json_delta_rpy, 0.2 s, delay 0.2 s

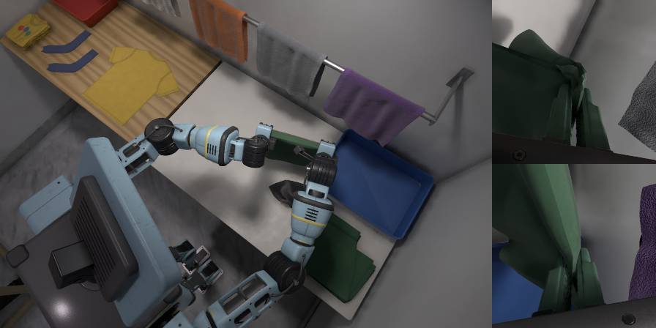R 731 -134 344, 63 32 -71, 63 32 71, 8. L 638 51 344, 63 33 -70, 62 32 71, 7. Base. Camera 288 -257 1267, 21 28 -94, 72 -70 -5

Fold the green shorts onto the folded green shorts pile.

{"right": {"grip": 0.05}, "left": {"grip": 0.05}, "base": {"forward": 7.5, "left": -31.6, "turn_left": -4.3}}
